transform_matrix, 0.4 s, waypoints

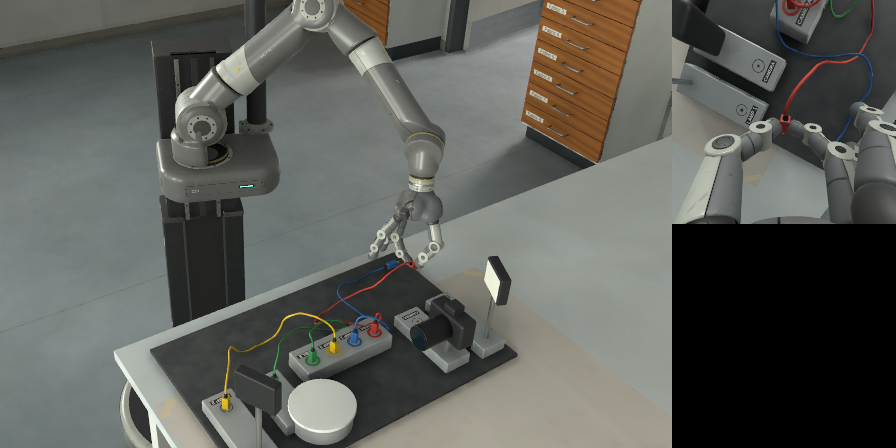R 406 455 133, 25 -8 -96, -70 -70 -12, 6, tips 0 -15 175, 30 95 176, 0 14 177, -30 101 173. Base. Camera 1839 -154 1285, -79 23 -57, 25 97 4
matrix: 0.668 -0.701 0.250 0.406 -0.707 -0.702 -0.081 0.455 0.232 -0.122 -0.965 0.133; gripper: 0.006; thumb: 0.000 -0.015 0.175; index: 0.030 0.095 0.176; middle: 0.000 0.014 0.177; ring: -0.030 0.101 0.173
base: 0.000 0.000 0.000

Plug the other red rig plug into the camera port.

matrix: 0.609 -0.662 0.437 0.439 -0.609 -0.743 -0.277 0.455 0.508 -0.097 -0.856 0.134; gripper: 0.000; thumb: 0.000 0.020 0.154; middle: 0.000 -0.038 0.139; ring: -0.030 0.095 0.176
